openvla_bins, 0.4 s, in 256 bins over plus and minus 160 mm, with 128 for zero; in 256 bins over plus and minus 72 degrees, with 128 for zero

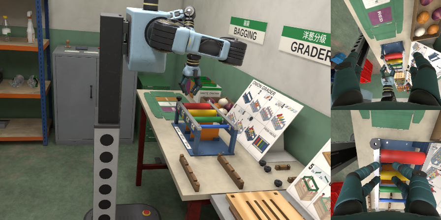R 119 -91 1462, -9 93 36, 95 -2 31, 25, tips 19 -21 131, 19 21 131, -19 21 131, -19 -21 131. L 120 -334 1672, -9 99 -5, 100 9 3, 112, tips 19 66 131, 19 -66 131, -19 -66 131, -19 66 131. Base. Camera 620, 10 -93 -35

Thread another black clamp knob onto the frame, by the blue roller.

187 148 66 131 95 116 56 128 128 128 128 128 128 128 128 128 128 128 128 128 128 128 128 128 128 255 128 128 128 128 128 128 128 128 128 128 128 128 128 128 128
